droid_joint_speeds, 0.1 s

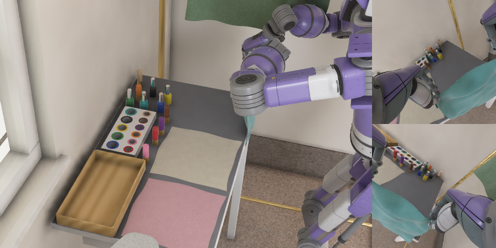R joints 25 51 -19 134 32 -88 43, 383 -227 147, -10 -1 -100, 100 1 -10, 0, tips 15 34 124, 22 49 125, 4 47 126, -13 47 121. L joints 92 20 -99 121 40 -93 103, 382 -27 147, -9 0 -100, -100 -1 9, 0, tips 18 -37 124, 22 -50 126, 4 -45 124, -13 -47 122. Torso joints 495. Base. Camera 205 1520 1281, 18 -76 -63, -96 -26 4

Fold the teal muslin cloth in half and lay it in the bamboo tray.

[0.13, -0.16, -0.11, -0.31, -0.20, 0.27, -0.13, 1.00, 0.000, 0.000, 0.000, 0.000, 0.000, 0.000, 0.000, 0.000, 0.000, 0.000, 0.000, 0.000, -0.12, 0.06, 0.06, -0.26, -0.31, 0.19, -0.21, 1.00, 0.000, 0.000, 0.000, 0.000, 0.000, 0.000, 0.000, 0.000, 0.000, 0.000, 0.000, 0.000, -0.005, 0.000, 0.000, 0.00]
